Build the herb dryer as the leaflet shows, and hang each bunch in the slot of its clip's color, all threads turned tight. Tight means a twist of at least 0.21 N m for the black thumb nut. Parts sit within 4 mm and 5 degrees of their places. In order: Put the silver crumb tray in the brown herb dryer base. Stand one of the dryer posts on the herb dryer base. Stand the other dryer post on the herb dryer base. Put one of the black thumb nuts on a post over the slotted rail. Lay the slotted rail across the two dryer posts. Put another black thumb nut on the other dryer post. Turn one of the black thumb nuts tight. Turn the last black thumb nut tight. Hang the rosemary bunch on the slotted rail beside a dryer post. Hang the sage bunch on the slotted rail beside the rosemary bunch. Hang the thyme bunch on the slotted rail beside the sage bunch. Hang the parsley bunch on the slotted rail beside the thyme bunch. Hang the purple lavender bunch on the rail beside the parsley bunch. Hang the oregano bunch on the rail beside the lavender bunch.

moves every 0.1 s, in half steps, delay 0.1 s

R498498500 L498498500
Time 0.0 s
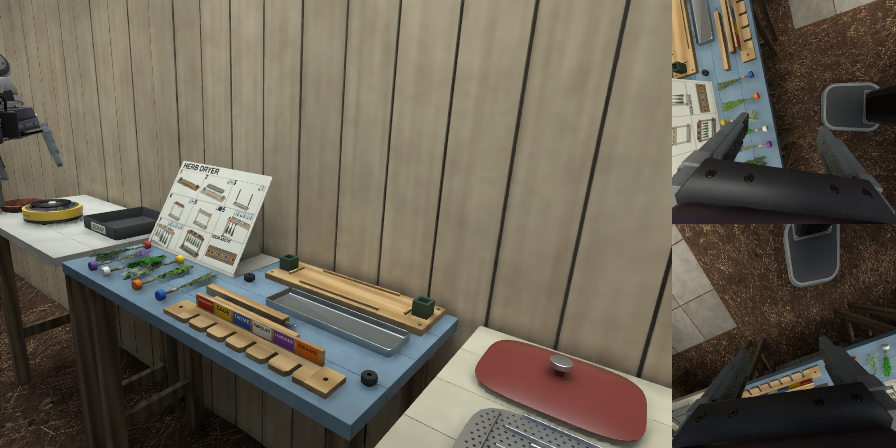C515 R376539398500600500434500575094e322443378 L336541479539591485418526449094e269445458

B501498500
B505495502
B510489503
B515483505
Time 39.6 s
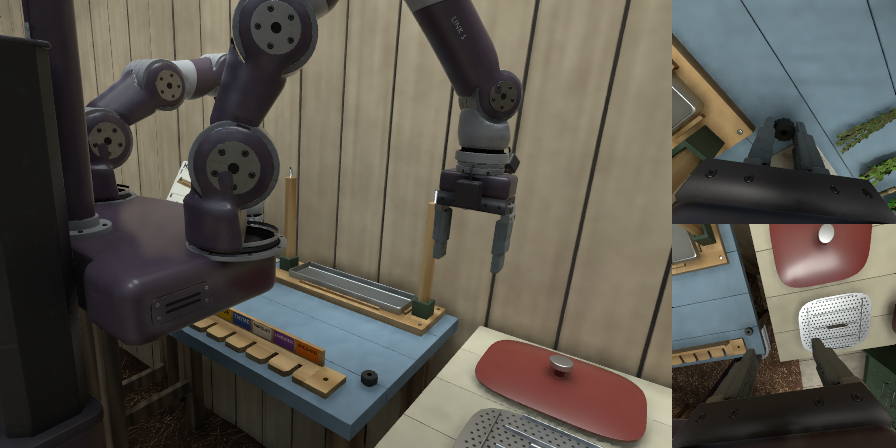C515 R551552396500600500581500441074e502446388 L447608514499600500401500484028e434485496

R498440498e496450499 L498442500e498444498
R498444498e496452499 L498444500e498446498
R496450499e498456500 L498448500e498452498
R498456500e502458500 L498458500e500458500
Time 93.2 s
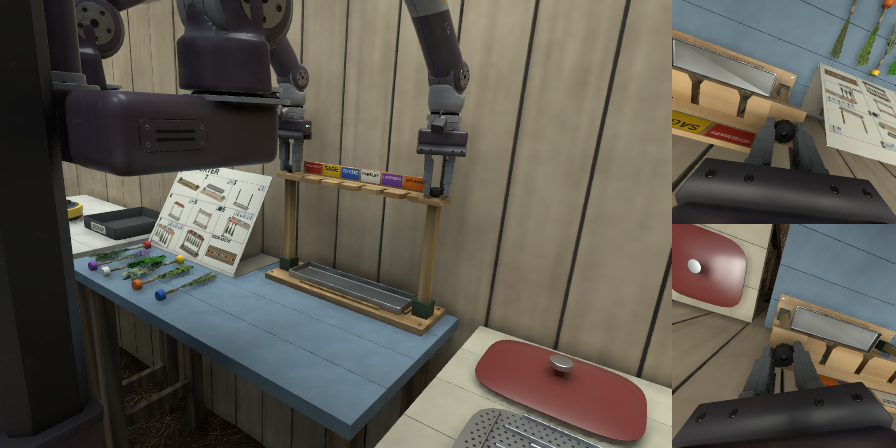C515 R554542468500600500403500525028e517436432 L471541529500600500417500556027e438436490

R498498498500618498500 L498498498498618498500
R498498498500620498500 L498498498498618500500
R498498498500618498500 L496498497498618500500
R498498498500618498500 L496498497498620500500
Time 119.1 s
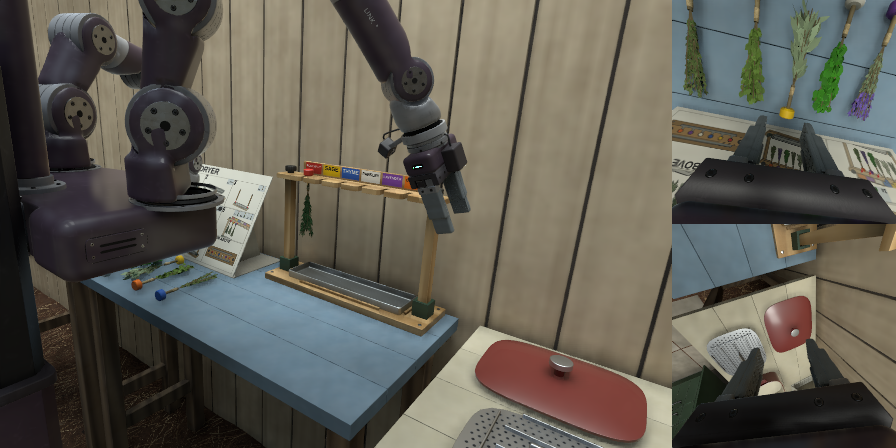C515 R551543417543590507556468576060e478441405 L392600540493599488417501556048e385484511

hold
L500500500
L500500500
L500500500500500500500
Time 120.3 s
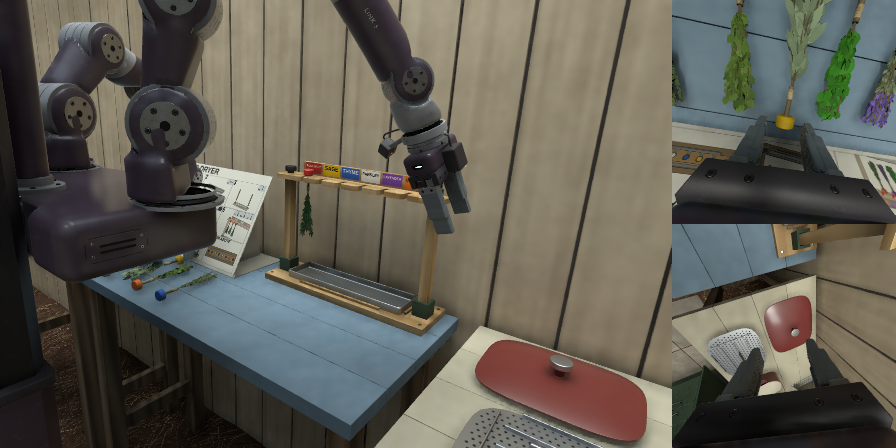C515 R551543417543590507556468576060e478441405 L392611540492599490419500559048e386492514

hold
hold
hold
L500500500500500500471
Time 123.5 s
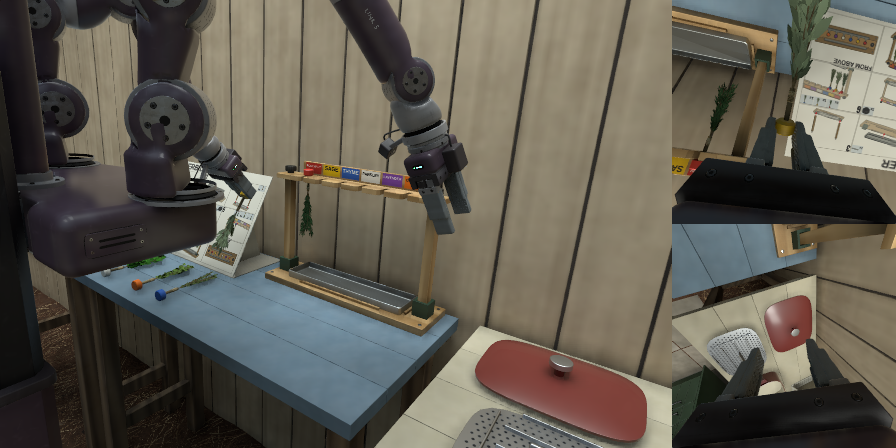C515 R551543417543590507556468576060e477441405 L448554519544565562419500558025e398453471

L605442426545502468500
L600448429540502474500
L593456437532502476500
L582464460524502481500
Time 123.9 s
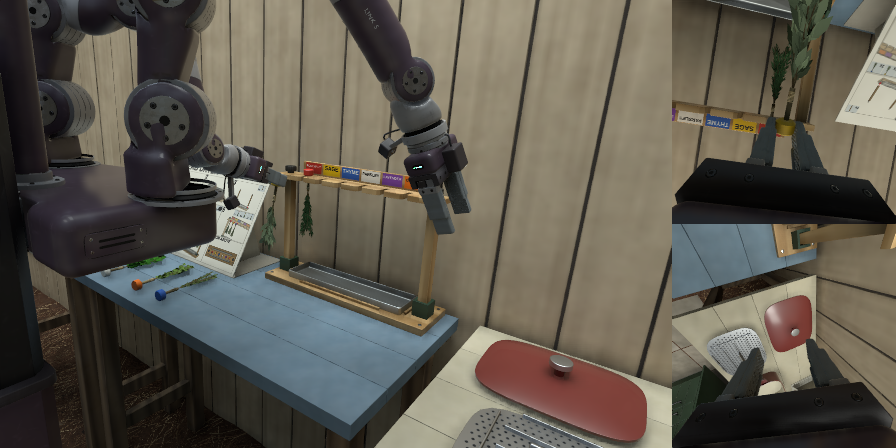C515 R551543417543590507556468576060e477441405 L470542504555532577419500558025e411461457

L570472486517502487500
L556482505512502492500
L535490517
L519496518500500498500
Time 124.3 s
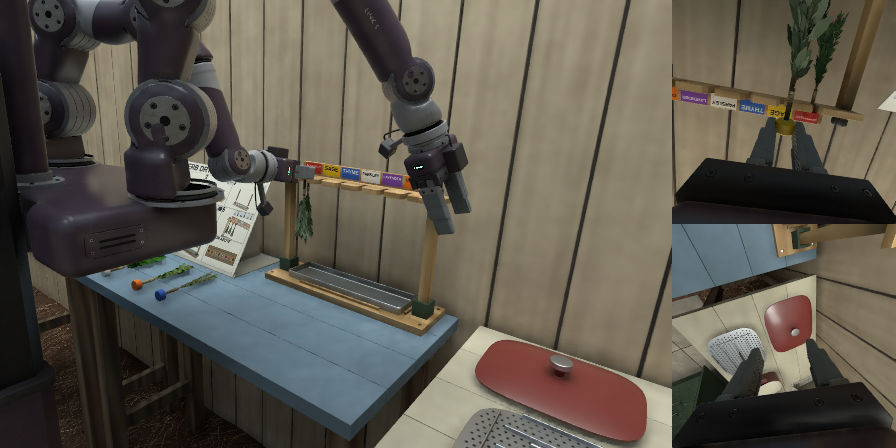C515 R551543416543590507556468576060e477441405 L486537499558515580419500559025e419468453

hold
hold
hold
hold
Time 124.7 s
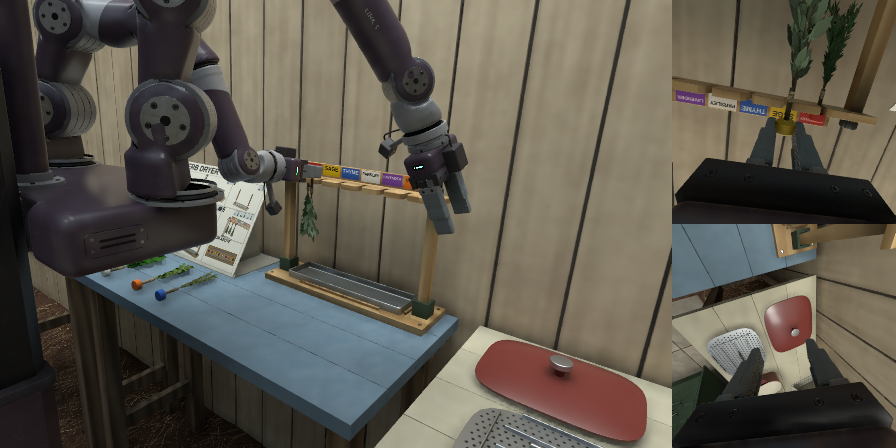C515 R551543417543590507556468576060e477441405 L489536501558514580419501559025e420468455

L502500509
L510500518
L517500528
L520502531
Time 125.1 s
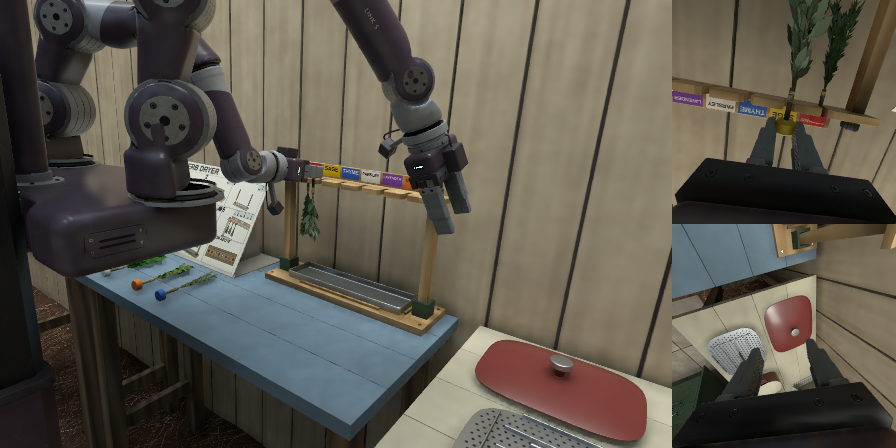C515 R551543416543590507556468576060e477441405 L490537503558514580419501558025e421469456

L520502531
L517500528
L512498523
L509498516
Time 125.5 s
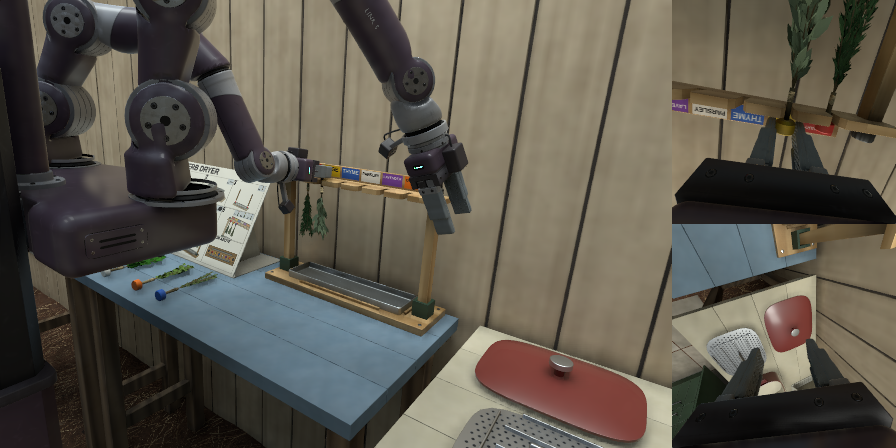C515 R551543417543590507556468576060e477441405 L495537510558514580419501558025e423471460

L504500509
L501504504500500500515
hold
hold
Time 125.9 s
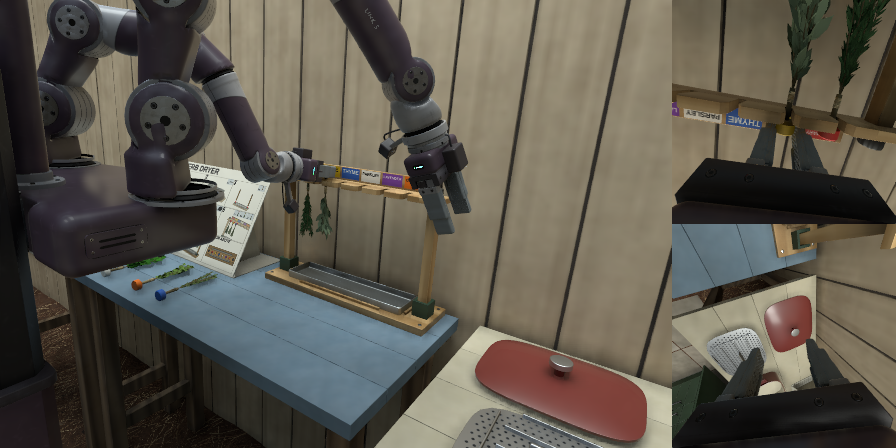C515 R551543417543590507556468576060e477441405 L497538512558514580419501558037e424472461

hold
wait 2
L490496490496500497500
L480492478491498494500
L464490468484496487500
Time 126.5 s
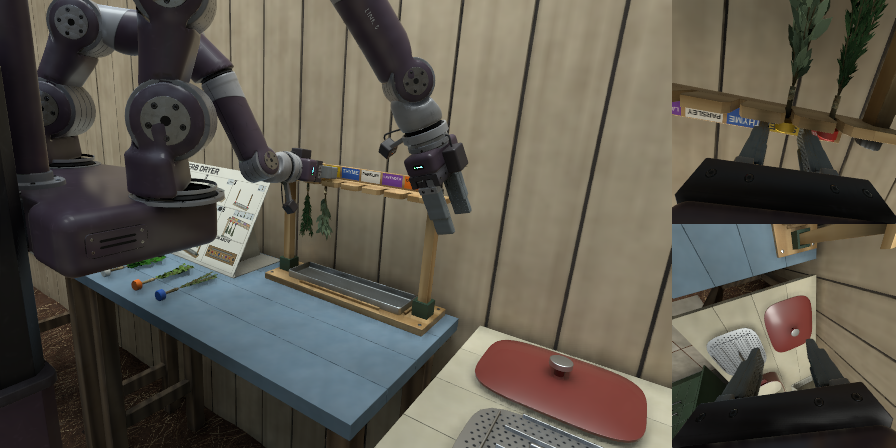C515 R551543417543590507556468576060e477441405 L496538511558515580419503558040e424472461

L446488466477494481500
L424492480468492475500
L406498499459488469500
L391506514449482461500
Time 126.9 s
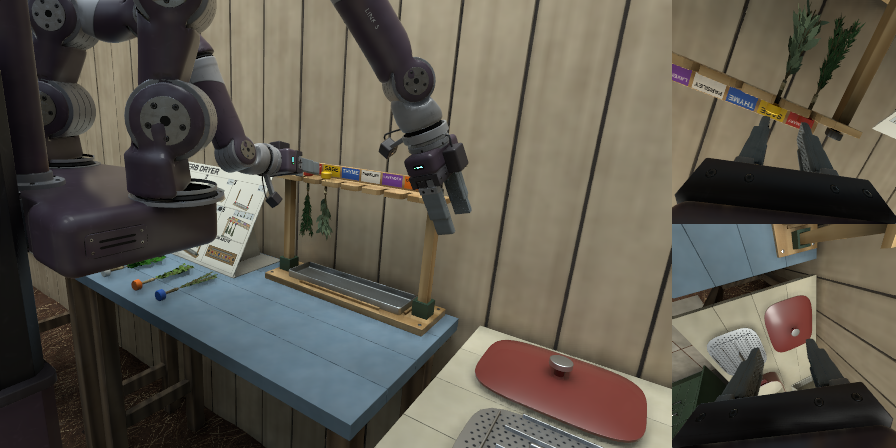C515 R551543416543590507556468576060e477441405 L483536506557523579419526552040e416465458

L383510521441476457508
L385514523440472455500
L391516523440468455500
L398520522439464457500
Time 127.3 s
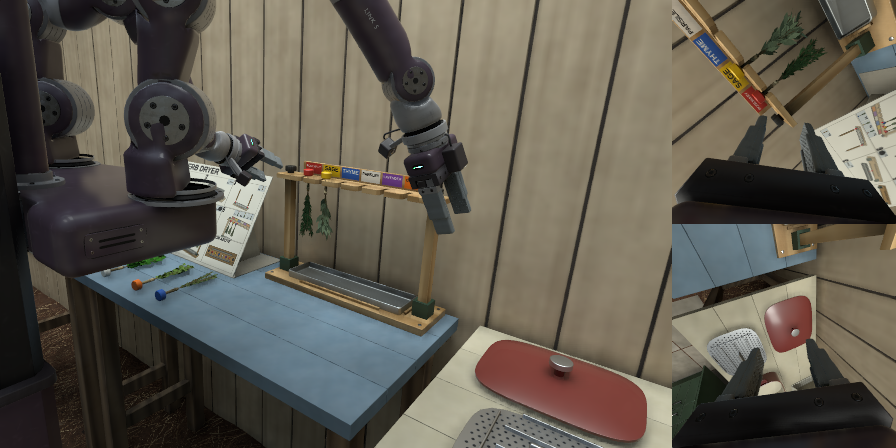C515 R551543417543590507556468576060e477441405 L459539510554538575428567518048e400456460

L399522522439460457500
L401522523441458459500
L404524521443456460500
L406528519445452462500
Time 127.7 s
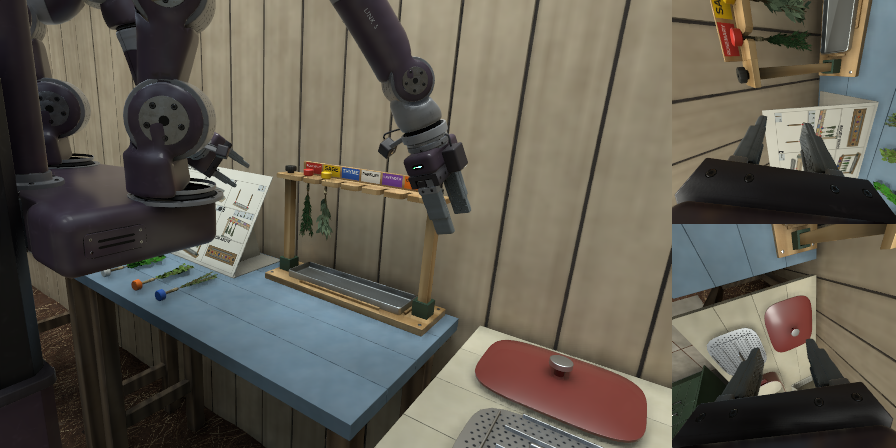C515 R551543417543590507556468576060e477441405 L439543515548555568454582466048e388448464

L405530517446448464500
L405532517448446465500
L405534515450444467500
L403540515449442469500
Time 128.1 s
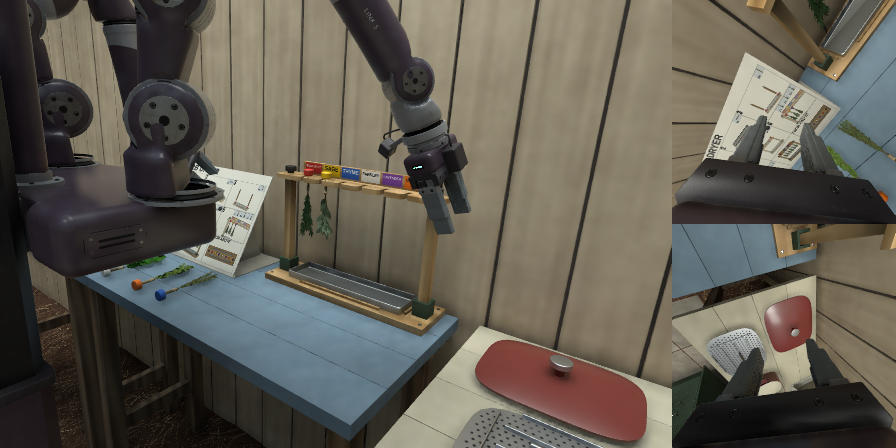C515 R551543417543590507556468576060e477441405 L419550519541569559496566425048e381444469

L403544513451440471500
L400550512454436474500
L398556510456434477500
L397568503457434479500
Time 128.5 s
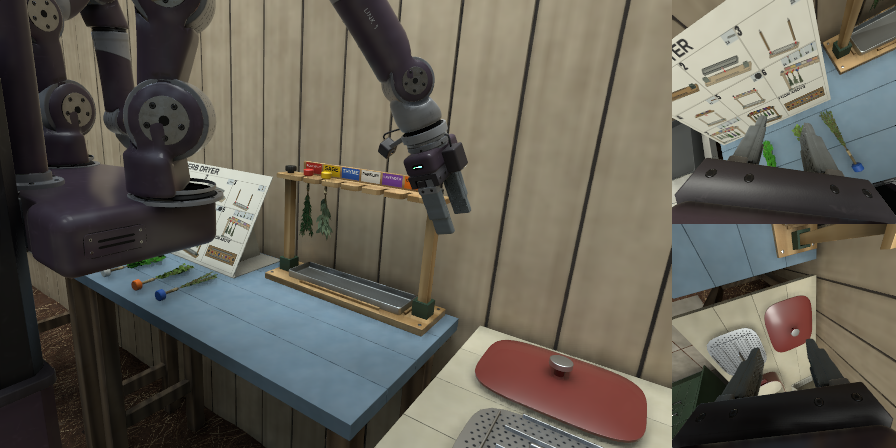C515 R551543416543590507556468576060e477441405 L398560522533581548543533416048e376445478

L398576497461434482500
L412578490468444487500
L433574486477456493500
L458556485486470497500
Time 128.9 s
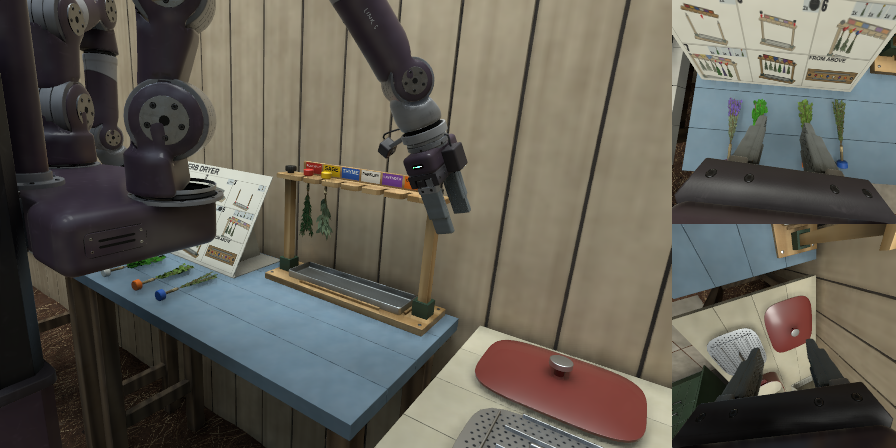C515 R550543417543590507556468576060e477441405 L379577522525589537578504437048e365454496

L478534487492482498500
L489516492
hold
hold
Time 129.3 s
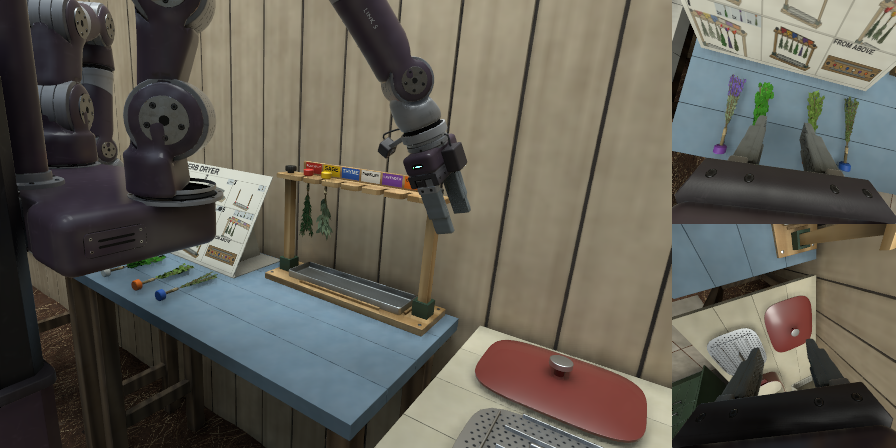C515 R550543417543590507556468576060e477441405 L375584519523591535584500446048e361462502

hold
B499497500
B494488500
B488476500
L504494491 B483464500
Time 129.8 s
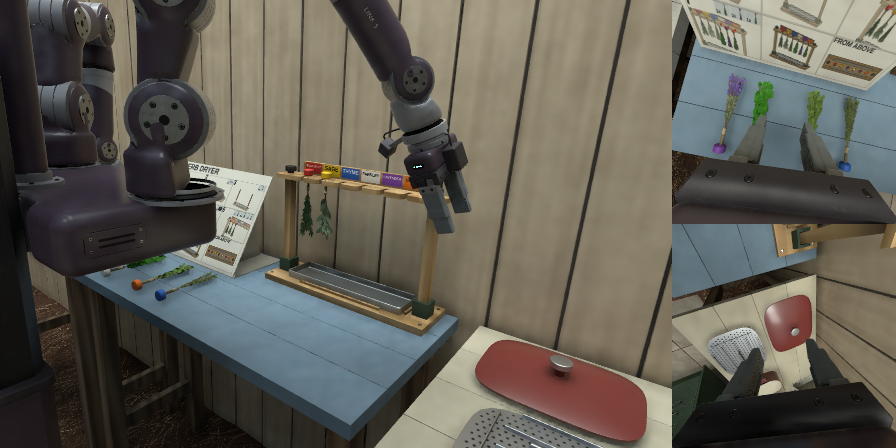C515 R551543416543590506556468576060e478441403 L375584519523591535584500446048e362462500

B479455500
B475448501
B474446501
B475447500
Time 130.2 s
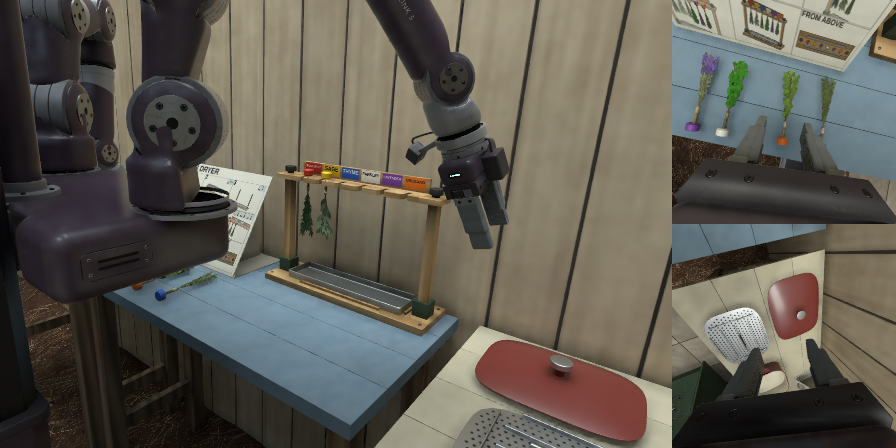C515 R562543396543590507556468576060e488441385 L386583499522591535584500446048e372462482

B477451500
B480458501
B485469500
B491481500
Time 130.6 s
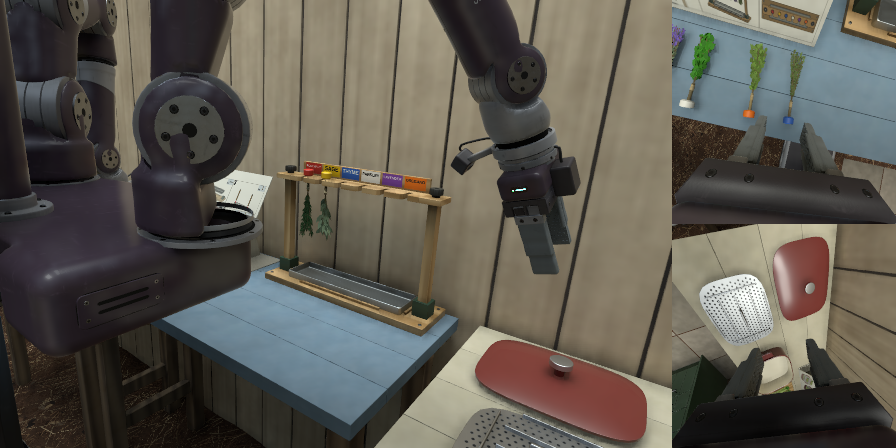C515 R573543376543590507556467576060e499441365 L397583478522591536584501447048e383462461

hold
hold
hold
hold
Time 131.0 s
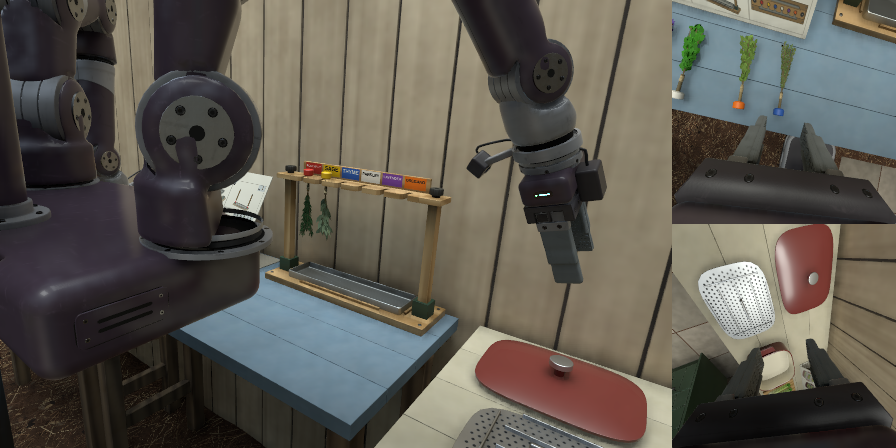C515 R575543372543590507556467576060e502441360 L399583474522591536584500446048e385462457

hold
hold
hold
hold
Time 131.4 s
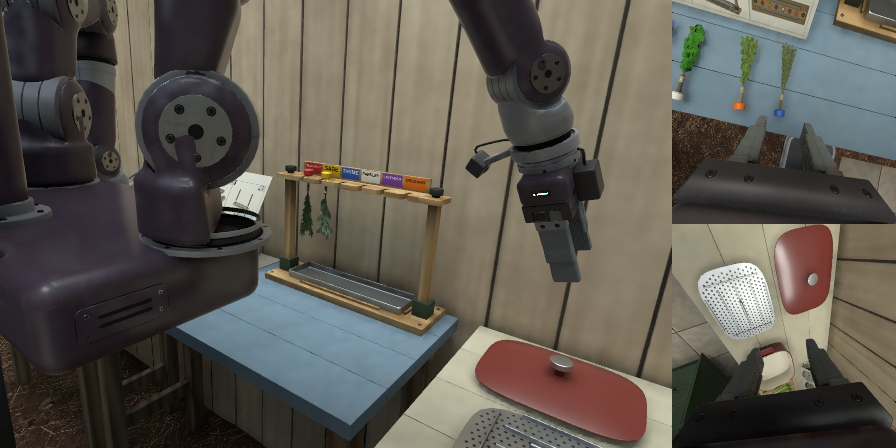C515 R575543372543590507556468576060e502441360 L399583474522591535584500447048e385462457

L491506494
L487514485
L487532485
L489550492
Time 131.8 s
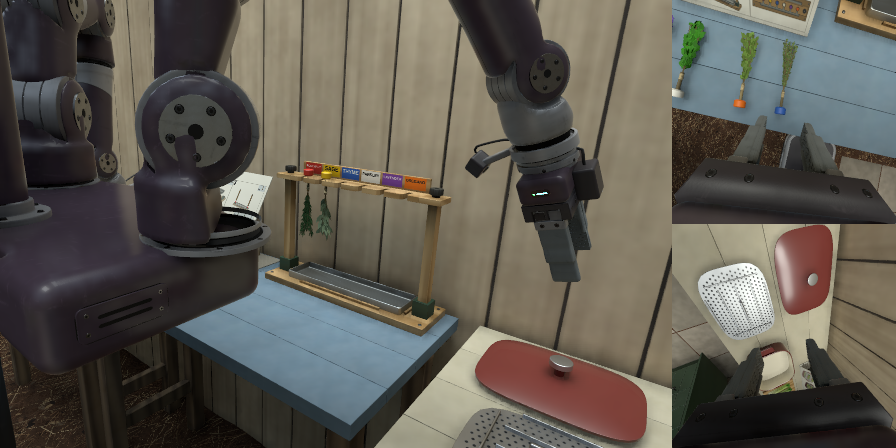C515 R575543372543590507556468576060e502441360 L398585473522591535584500446048e383463457

L497564504
L505566513
L507550514
L506528509
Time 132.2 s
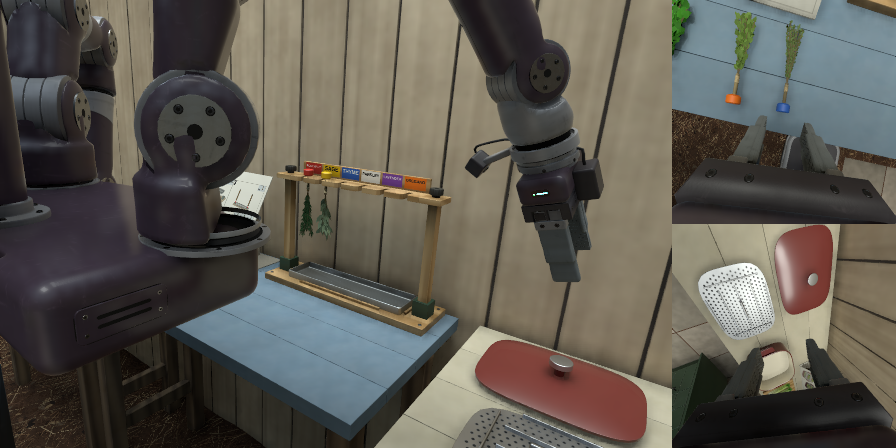C515 R575543372543590507556468576060e502441360 L397598473523591535584500446048e382477464

L504512503500498500500
hold
hold
hold
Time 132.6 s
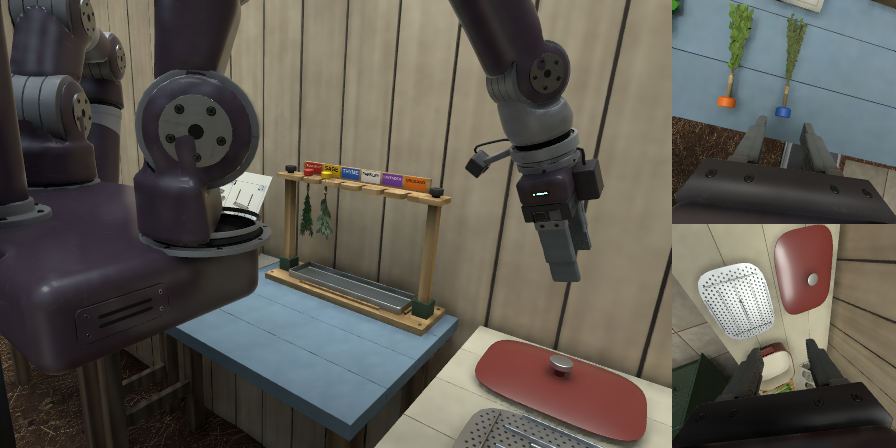C515 R575543372543590507556468576060e502441360 L398602475522591535585500447048e383482466

hold
hold
hold
L500498500
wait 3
L500510502502500498500
L501524506
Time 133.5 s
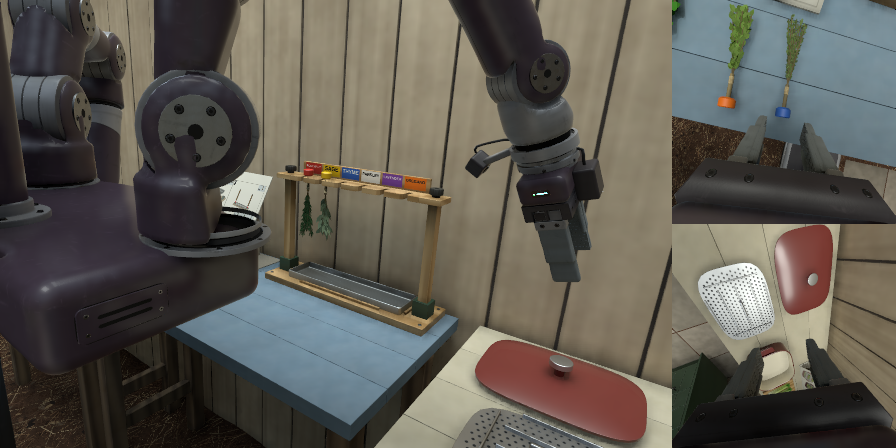C515 R575543372543590507556468576060e502441360 L398602475522591536585500447048e383481466

L504534511502498500500
L507538516
L507534514
L504526509
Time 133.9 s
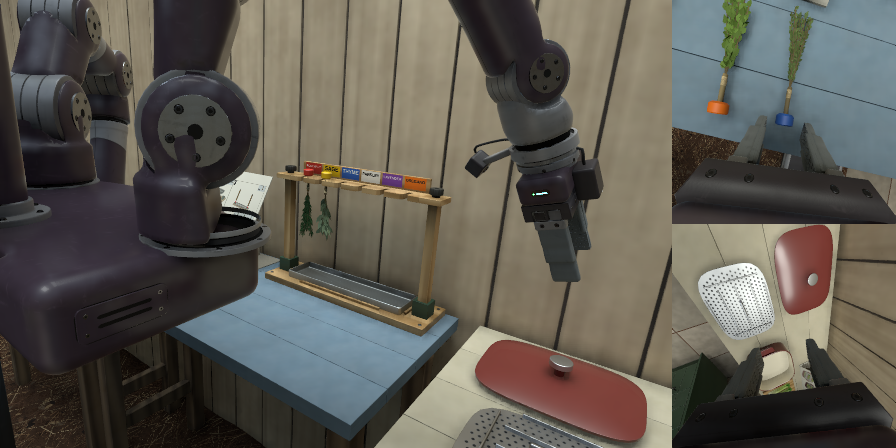C515 R575543372543590507556468576060e502441360 L400610478522590537585500448048e385489468

L501512504
L500502500
hold
L500498498500500500471
hold
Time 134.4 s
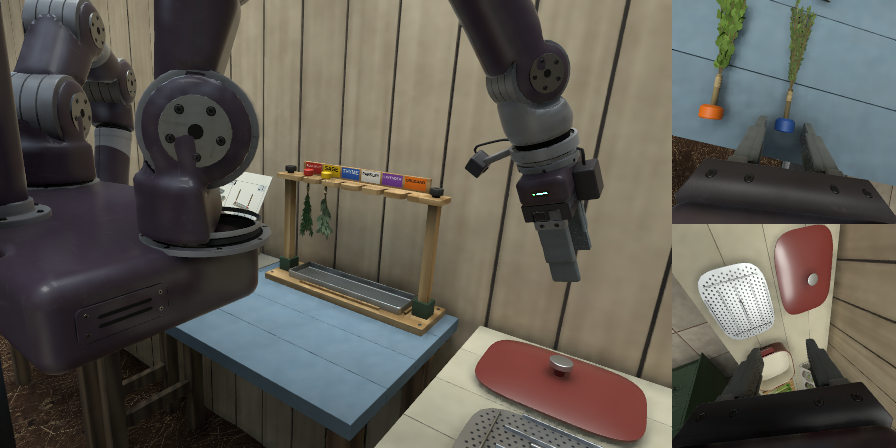C515 R575543372543590507556468576060e502441360 L400613479522590537585500448048e386493469

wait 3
L498500500500500500493
hold
hold
L498486498
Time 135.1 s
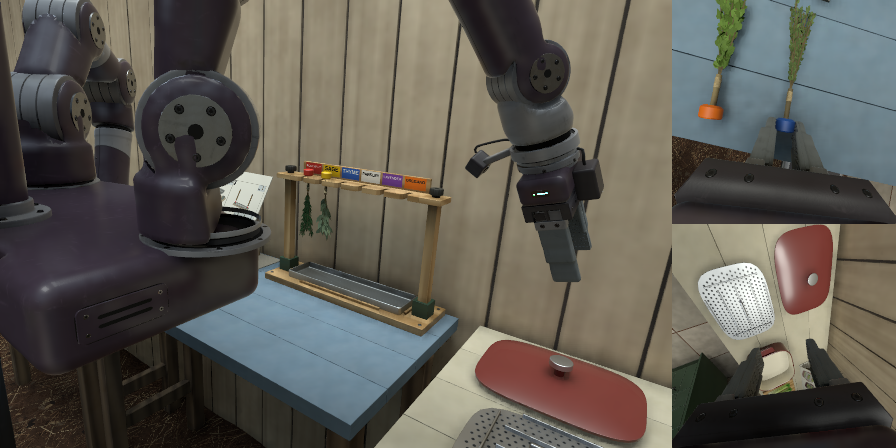C515 R575543372543590507556468576060e502441360 L400613479522590537585500448025e386493469

L498470498
L502446498
L508426500502506500500
L525410497511524506500
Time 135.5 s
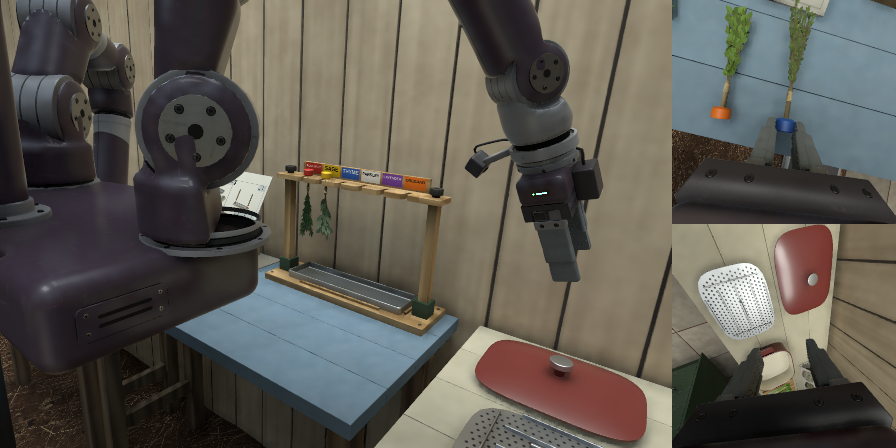C515 R575543372543590507556468576060e502441360 L401604479522590537585501447025e386486468

L546404495520544512500
L569416494525556517500e558426445
L581434494527564520500e565446440
L585446495530566523500e562462445
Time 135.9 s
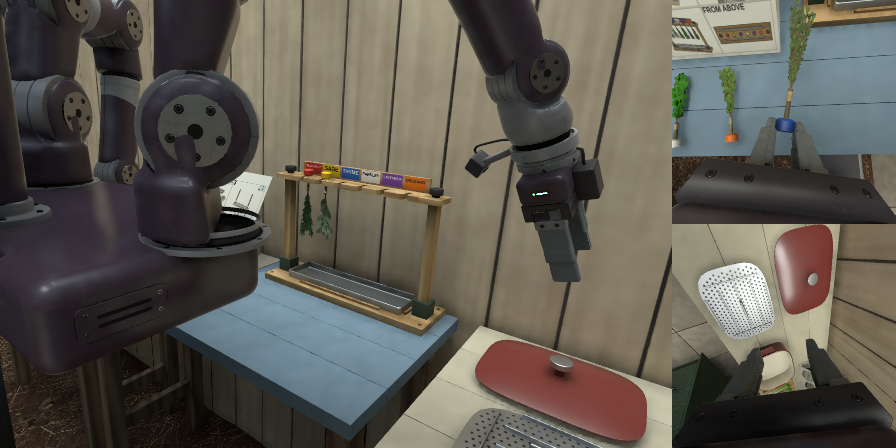C515 R575543372543590507556468576060e502441360 L412586478525587543562519424025e396468458

L580454496534566523500e557474452
L578460498536566524500e552482458
L574464497538564526500
L574464499537562528500
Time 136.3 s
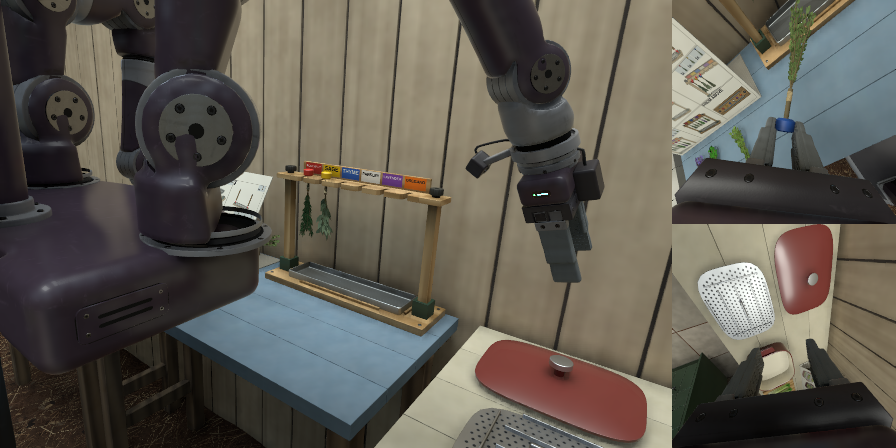C515 R575543372543590507556468576060e502441360 L430576477532581550515548413025e408461447

L571464500539560528500
L569462500541558531500
L567462500541556531500
L567462502542554533500
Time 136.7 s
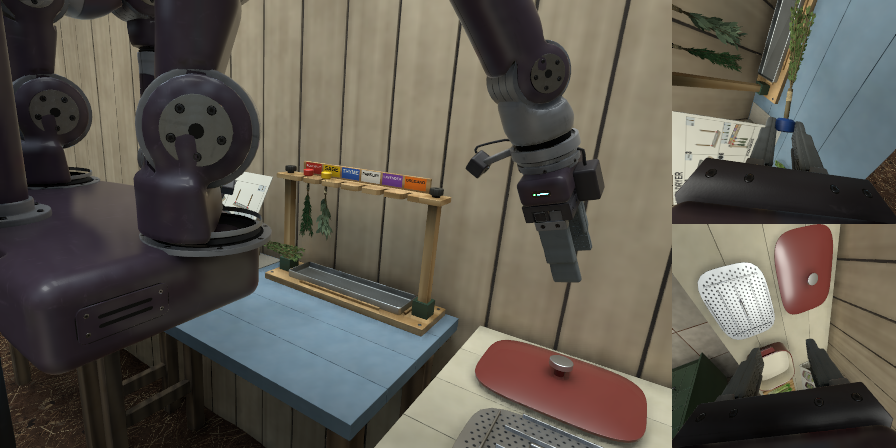C515 R575543372543590507556468576060e502441360 L445568477538572558467569436025e417458438

L567462504544554536500
L566460505544552536500
L568458508543550538500
L568454508545548538500
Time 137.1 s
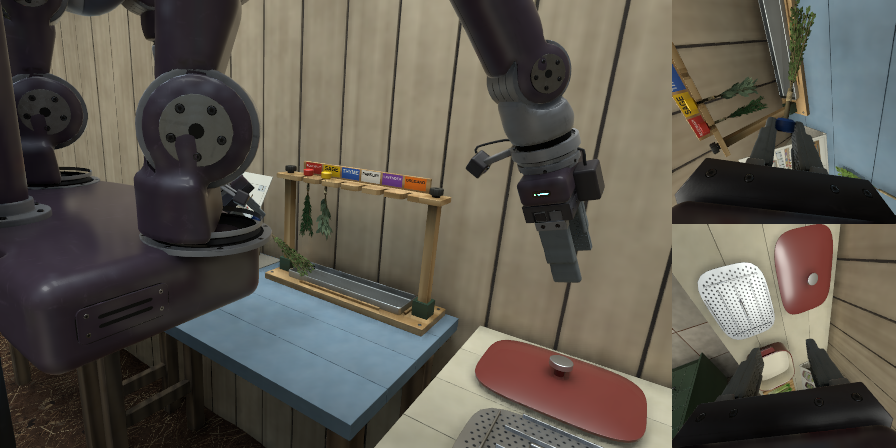C515 R575543372543590507556468576060e502441360 L460560477544563564430569480025e423456433

L569452510547546538500
L571450515549544541500
L574448517548542543500
L581446525548538543500
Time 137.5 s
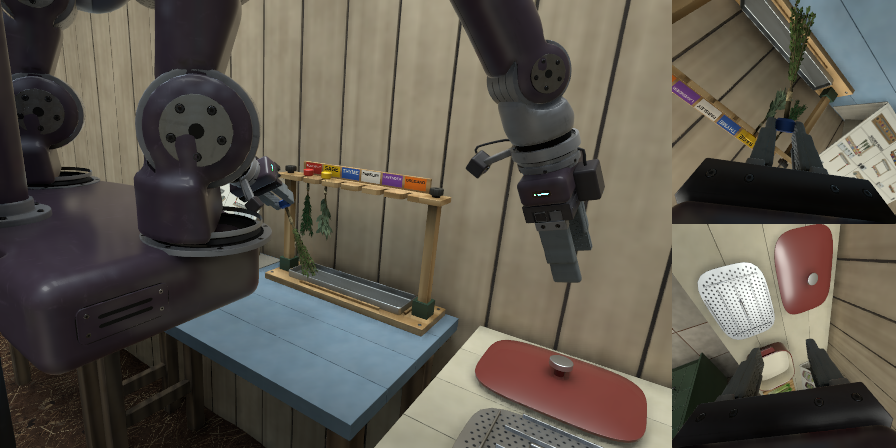C515 R575543372543590507556468576060e502441360 L476550480549553569414543528025e428454429

L583446533549536541500
L575452540540530535500
L563464544530522524500
L539478537516512513500
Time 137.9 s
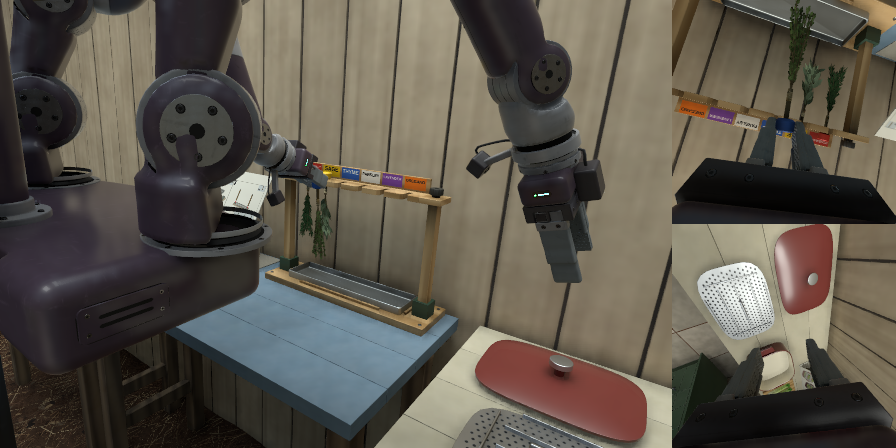C515 R575543372543590507556468576060e502441360 L494539487552544573417505556025e434453430

L521490527505504503500
L505496513
L497498504
hold
